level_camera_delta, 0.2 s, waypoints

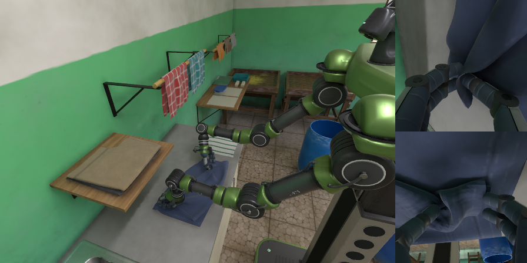R 36 891 946, 28 96 -10, 33 0 94, 55, tips 0 -37 145, 12 36 146, -12 36 147. L -227 896 665, -63 74 22, 70 67 -25, 0, tips 0 6 146, 12 -6 147, -12 -7 147. Base. Camera 1838, -3 56 83, 100 5 0

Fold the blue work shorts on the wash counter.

R482499507502500505503t500498500i500501500m500502500 L500500500t500480489i500516492m500517491
